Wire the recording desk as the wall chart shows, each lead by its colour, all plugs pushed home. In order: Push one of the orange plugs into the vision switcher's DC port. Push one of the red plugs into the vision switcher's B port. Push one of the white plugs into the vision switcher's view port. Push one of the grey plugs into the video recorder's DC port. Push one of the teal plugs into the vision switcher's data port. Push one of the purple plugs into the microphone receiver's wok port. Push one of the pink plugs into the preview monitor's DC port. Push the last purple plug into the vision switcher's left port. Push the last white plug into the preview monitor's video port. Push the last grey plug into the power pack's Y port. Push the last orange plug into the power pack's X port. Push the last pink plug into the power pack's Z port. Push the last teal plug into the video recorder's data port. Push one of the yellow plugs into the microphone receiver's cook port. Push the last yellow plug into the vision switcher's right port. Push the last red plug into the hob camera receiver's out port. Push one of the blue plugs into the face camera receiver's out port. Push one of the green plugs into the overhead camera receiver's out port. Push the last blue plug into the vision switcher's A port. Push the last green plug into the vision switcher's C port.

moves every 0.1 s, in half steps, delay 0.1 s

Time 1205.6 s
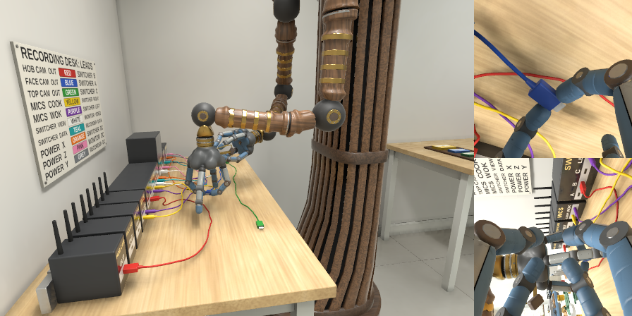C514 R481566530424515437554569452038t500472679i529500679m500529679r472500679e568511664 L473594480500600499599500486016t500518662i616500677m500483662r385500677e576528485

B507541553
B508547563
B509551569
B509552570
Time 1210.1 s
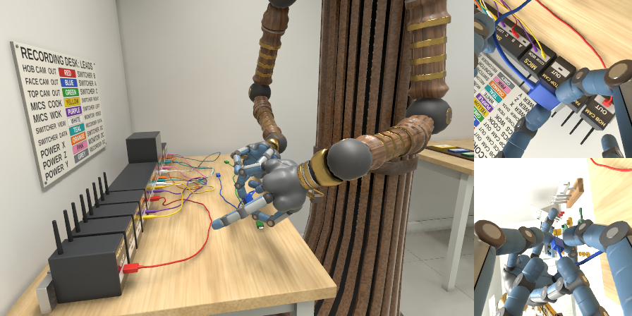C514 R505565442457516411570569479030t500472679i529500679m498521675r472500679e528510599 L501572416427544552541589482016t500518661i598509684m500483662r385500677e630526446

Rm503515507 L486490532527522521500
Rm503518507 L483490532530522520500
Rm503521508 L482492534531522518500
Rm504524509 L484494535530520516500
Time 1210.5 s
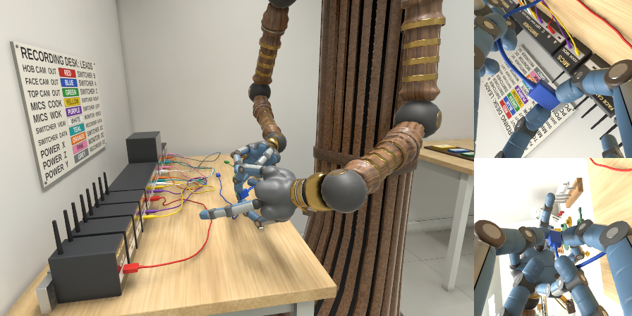C514 R505565443458517411570568480027t500472679i529500679m499518674r472500679e528510599 L498570420430525567524597489016t500518661i591517684m500483662r385500677e622527442

Rm503526510 L483496537533520512500
Rm503529510 L483496539534518511500
Rm502532511 L486496536530514508500
Rm502535511 L491496532525508502500
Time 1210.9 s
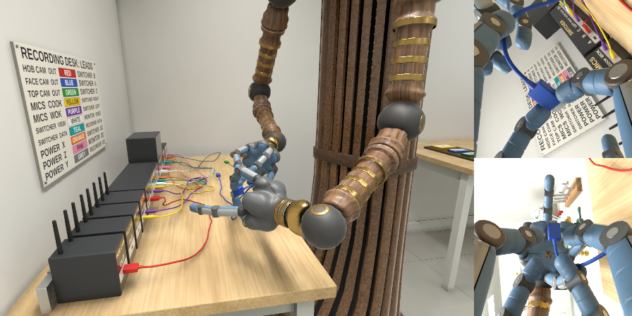C514 R505565443458517411570568480025t500472679i529500679m500516674r472500679e528509600 L495569425441503581508600503016t500518661i588524684m500483662r385500677e606527434

Rm503538512 L495494526
Rm506540512
Rm511537510
Rm515536509
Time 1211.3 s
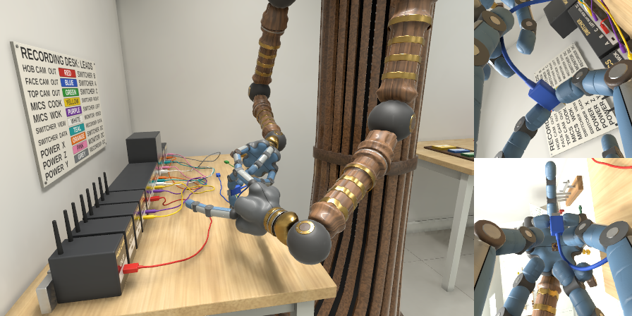C514 R505564442459517411571567480033t500472679i529500679m490524677r472500679e528510600 L493569427446494584503600509016t500518661i591524683m500483662r385500677e600526431

Rm517535508
Rm519533507
Rm521532506
Rm522531506
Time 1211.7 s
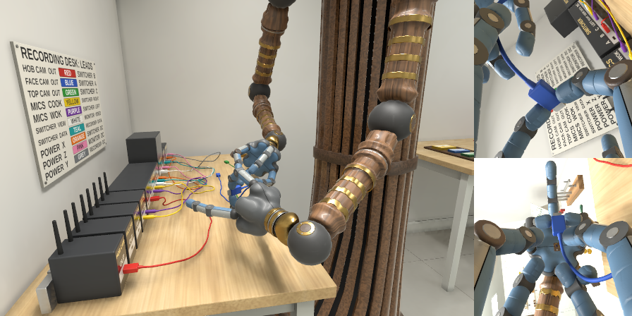C514 R505564442459517410572567480039t500472679i529500679m489530679r472500679e528509600 L494570427446493584502600509016t500518661i594525683m500483662r385500677e600526431

Rm524530506
Rm525529505
Rm526528505
Rm526528505
Rm526527505
Rm524526505 L502494511
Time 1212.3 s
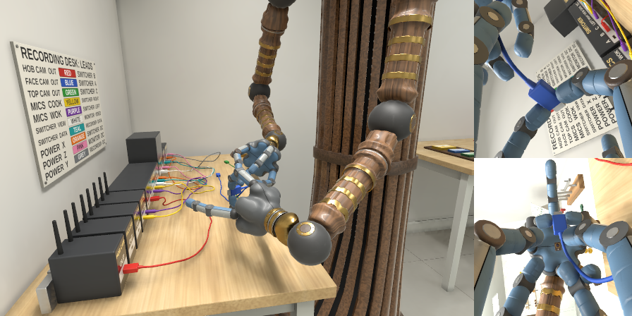C514 R505564442459517410572566479040t500472679i529500679m494531680r472500679e528510600 L493570428445493583501600509016t500518661i595527682m500483662r385500677e600526431

R494512498m525525504 L503502509
R494508506m525524504 L505508511
R494504516m526522503 L505512511
R496502528m524518501 L504512508
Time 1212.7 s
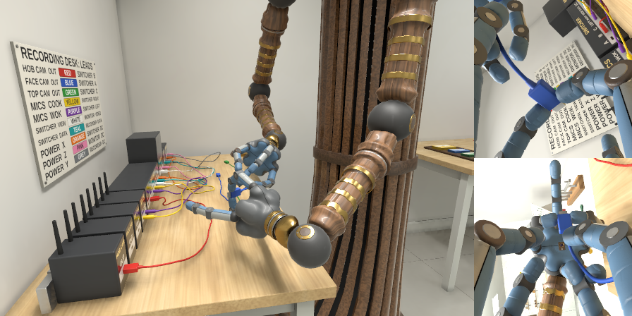C514 R505563443459517411572566479047t500472679i529500679m499538682r472500679e528509600 L493572428445493583501600510016t500518661i597524682m500483662r385500677e599526431

R498502539m523512500 L505508503
R499504545m522506499 L507502500
R501506542m519502498 L506498499
R502512533502502508500m517499497 L503492499507504490500
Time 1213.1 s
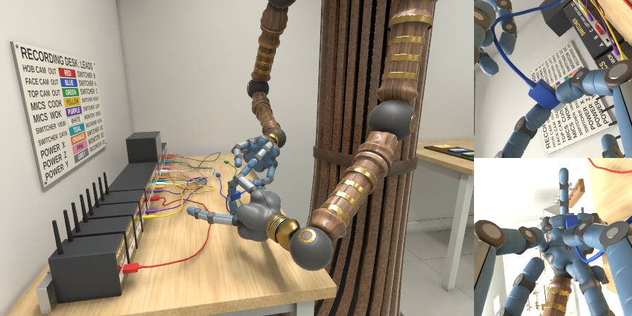C514 R505562451457516411571567478051t500472679i529500679m508542683r472500679e527506605 L493574429443493582503599511016t500518661i606517681m500483662r385500677e600526432

R504514515m504496498 L502486501
R505510503501502506500m488487498 L503486502504502493500
R508508496501502506500m484487498 L504482501503502495500
R509508494499502504500m488490498 L503482499
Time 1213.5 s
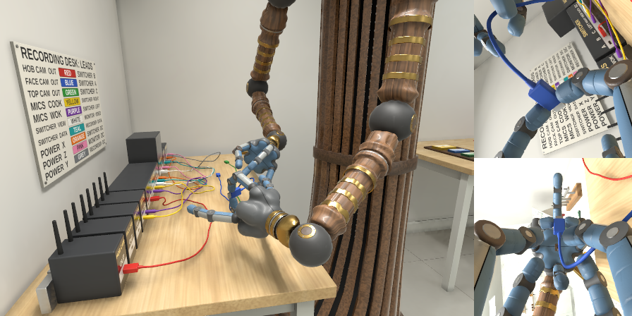C514 R506565454456515412568570477045t500472679i529500679m513536680r472500679e526504607 L493571429444493582508599514016t500518661i616500678m500483662r385500677e601527432

R508504491m490495499 L503484499
R507500493 L502490501
R505500496 L502494501
hold
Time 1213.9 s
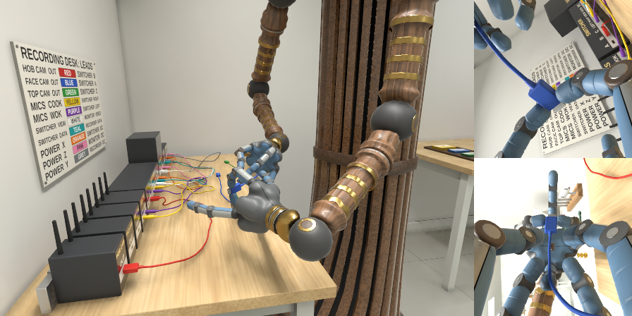C514 R507566452455514412567571477038t500472679i529500679m501529679r472500679e527506605 L493569429444493583509599514016t500518661i616500678m500483662r385500677e602527433

L502498501501500503500
hold
L503500499
hold
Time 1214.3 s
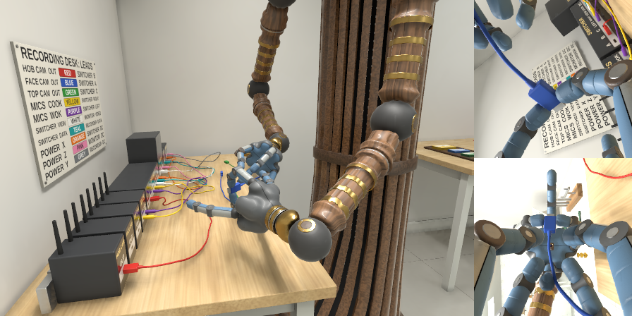C514 R507566452455514412567571477038t500472679i529500679m500529679r472500679e527506604 L493569429444492583508599514016t500518661i616500678m500483662r385500677e602527433

R499498494
R495500482501500498500
R489500466502498497500
R484500456501498496500
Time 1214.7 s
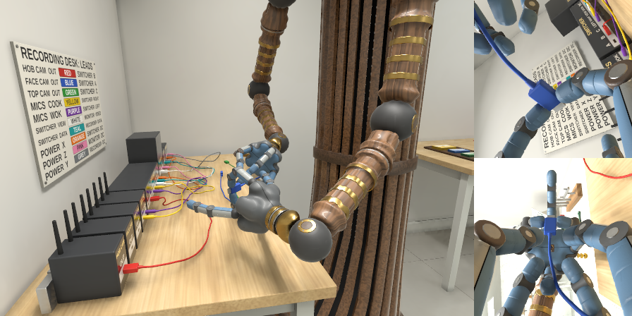C514 R506566449455515412568570477038t500472679i529500679m500529679r472500679e528507603 L493569429444492583508599514016t500518661i616500678m500483662r385500677e602527433

R483500450501498496500
R483500450501498496500
R484502456502498497500
R487502465
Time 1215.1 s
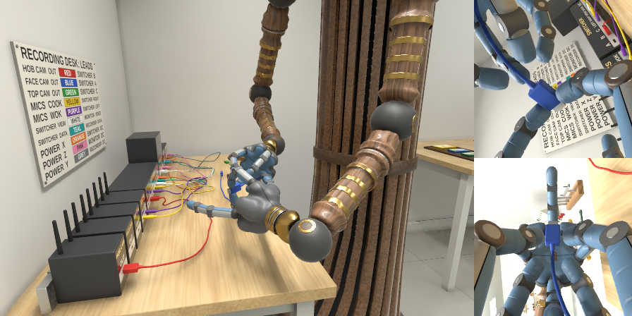C514 R502566438457516411570568478038t500472679i529500679m500529679r472500679e529512597 L493569429444492583508599514016t500518661i616500678m500483662r385500677e602527433

R489502473t500502499i498500499m500498499r502500499
R488504475t500505498i493500497m500493497r506500497
R492504480t500501500i499500500m500499500r501500500 L502498501
R497500491t500502499i496500499m500496499r504500499
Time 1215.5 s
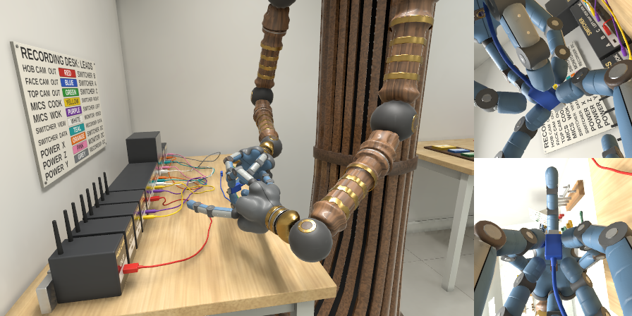C514 R499567432457517411571568479031t500475678i525500677m500525677r475500677e530515591 L494569429444492583508599514016t500518661i616500678m500483662r385500677e602527433

Rt500505498i493500497m500493497r507500497
Rt500499501i501500501m500501501r498500501
hold
Ri506500503m499505503r494501503
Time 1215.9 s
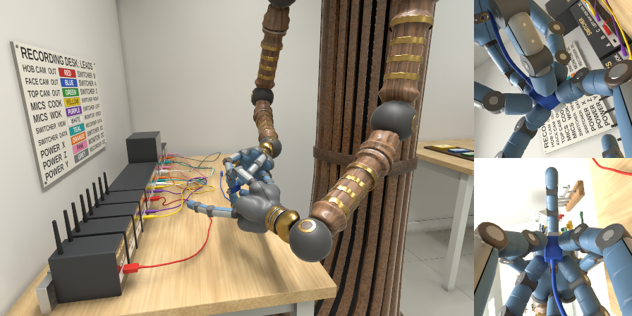C514 R498567431457517411571568479031t500475678i525500678m501525678r475499678e531515590 L494569429444492583508599514016t500518661i616500678m500483662r385500677e602527433

Rt500502500i499500501m499499501r501501501
R502500501t500505500i492500500m500495500r508500500
R502502501t500505500i494500500r508500500
Rt500505500i494500500m500494500
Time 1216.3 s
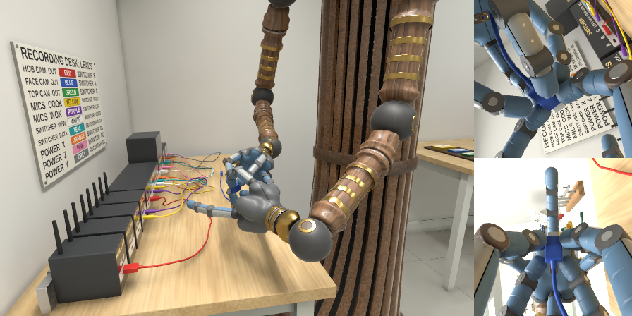C514 R498568431457517411571568479025t500478679i523499680m500523679r478500680e531515590 L493569429444492583508599514016t500518661i616500678m500483662r385500677e602527433

Rt500505500i494501499m500494500r501500499
Rt500501499i496501498m500498499r504500498
Rt500505497i491501495m500493496r510500496
Rt500507497i489501495m500490495r512500496
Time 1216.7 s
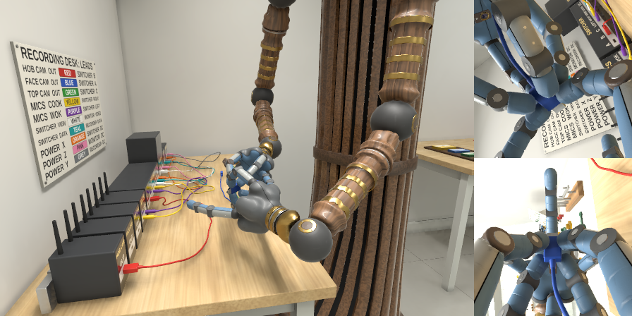C514 R498568432457517411570568479022t500480679i521499680m500521680r479500679e531515590 L494569429444492583508599514016t500518661i616500678m500483662r385500677e602527433

Rt500505498i492501497m500493497r509500497
R501498503
Rm500493497r509500496
Rr508500496
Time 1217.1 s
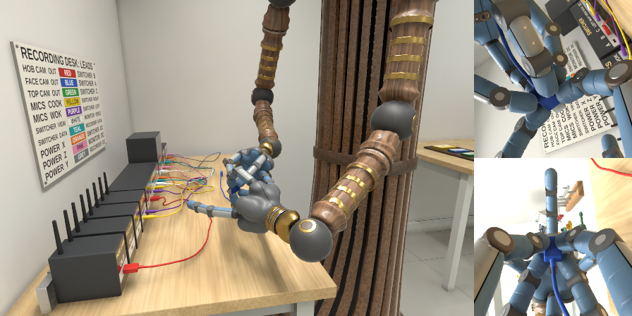C514 R498568432457517411570568479020t500481679i519499679m500520679r481500680e531515590 L493569429444492583508599514016t500518661i616500678m500483662r385500677e602527433

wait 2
Rm500494497 Lt500497498m500506496
Rt500504498i494501497r507500497 Lt500499500m500502499
Lt500501500m500499500
Lt500501500m500499500
Lt500502500m500498500
R502500501 Lt500503500m500498500
